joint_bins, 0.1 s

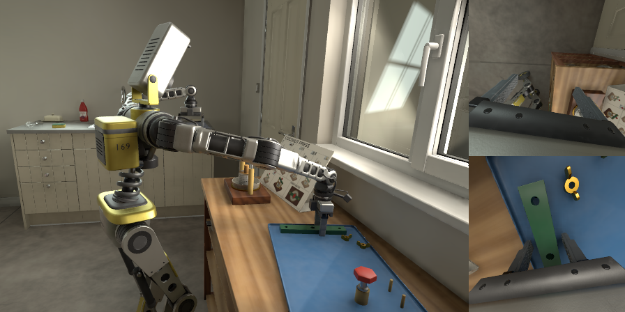R joints 79 46 -106 47 101 -68 -146, 532 -446 19, 0 0 -100, -57 -82 0, 58. L joints 120 69 -107 92 101 -100 79, 430 400 282, 0 0 -100, 83 -56 0, 110. Torso joints 423. Base. Camera -328 -1094 546, 56 79 -24, 82 -57 3

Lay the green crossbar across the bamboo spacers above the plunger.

128 128 128 128 128 128 128 41 128 128 128 128 128 128 128 255 128 128 128 128
